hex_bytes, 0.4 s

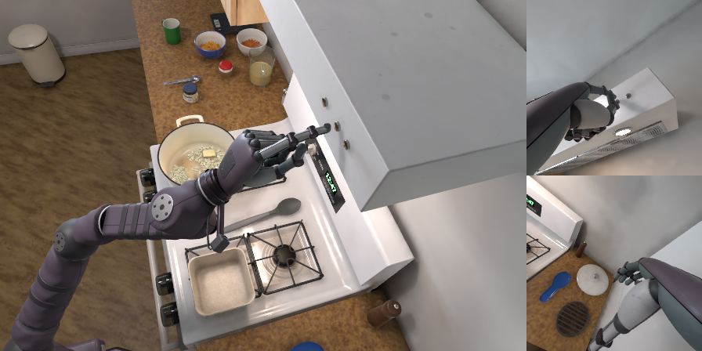R 88 706 -124, 0 100 0, 96 0 29, 114, tips 15 -24 137, 21 109 141, 4 109 141, -13 110 136, -28 111 118. L 113 481 338, 96 6 27, -2 99 -14, 0, tips 35 -89 105, 29 -118 140, 5 -32 67, -9 -29 61, -21 -30 56. Camera 1205, 7 85 53, 100 -8 0

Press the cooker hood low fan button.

7FA7FA7FD8008008010008008008008008008008008008008008008008008008007F2800820800801800FFF800800800800800800800800800800800800800800800
